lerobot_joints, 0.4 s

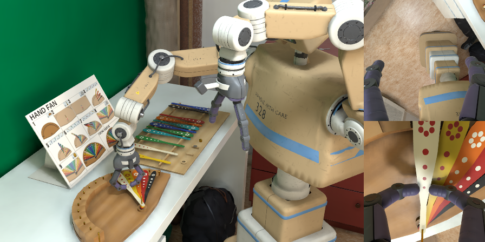R joints 95 18 -125 64 -60 16 -45, 486 -269 757, 0 0 -100, -100 -8 0, 12, tips 0 -15 130, 0 14 130. L joints 165 0 -144 84 -51 77 -106, 373 168 1168, 0 0 -100, 0 -100 0, 126, tips 0 75 146, 0 -74 147. Torso joints 436. Base. Camera 887 960 1678, -39 -80 -46, -90 44 0
{"right_j1.pos": 95.4, "right_j2.pos": 18.4, "right_j3.pos": -124.8, "right_j4.pos": 64.4, "right_j5.pos": -60.0, "right_j6.pos": 16.3, "right_j7.pos": -44.7, "right_grip.pos": 10, "right_thumb_x.pos": 0.0, "right_thumb_y.pos": -14.8, "right_thumb_z.pos": 129.6, "right_index_x.pos": 0.0, "right_index_y.pos": 14.0, "right_index_z.pos": 129.9, "left_j1.pos": 165.0, "left_j2.pos": -0.1, "left_j3.pos": -144.3, "left_j4.pos": 83.9, "left_j5.pos": -51.0, "left_j6.pos": 77.1, "left_j7.pos": -105.8, "left_grip.pos": 100, "left_thumb_x.pos": 0.0, "left_thumb_y.pos": 74.6, "left_thumb_z.pos": 146.0, "left_index_x.pos": 0.0, "left_index_y.pos": -74.0, "left_index_z.pos": 146.6, "t1.pos": 436.1, "forward.pos": 0.0, "left.pos": 0.0, "turn_left.pos": 0.0}

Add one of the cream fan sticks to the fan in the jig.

{"right_j1.pos": 95.5, "right_j2.pos": 18.4, "right_j3.pos": -124.8, "right_j4.pos": 64.4, "right_j5.pos": -60.0, "right_j6.pos": 16.3, "right_j7.pos": -44.7, "right_grip.pos": 14, "right_thumb_x.pos": 0.0, "right_thumb_y.pos": -17.3, "right_thumb_z.pos": 129.7, "right_index_x.pos": 0.0, "right_index_y.pos": 16.5, "right_index_z.pos": 129.9, "left_j1.pos": 165.0, "left_j2.pos": -0.1, "left_j3.pos": -144.3, "left_j4.pos": 83.9, "left_j5.pos": -51.0, "left_j6.pos": 77.1, "left_j7.pos": -105.8, "left_grip.pos": 100, "left_thumb_x.pos": 0.0, "left_thumb_y.pos": 74.6, "left_thumb_z.pos": 146.0, "left_index_x.pos": 0.0, "left_index_y.pos": -74.0, "left_index_z.pos": 146.6, "t1.pos": 436.1, "forward.pos": 0.1, "left.pos": 0.0, "turn_left.pos": 0.0}
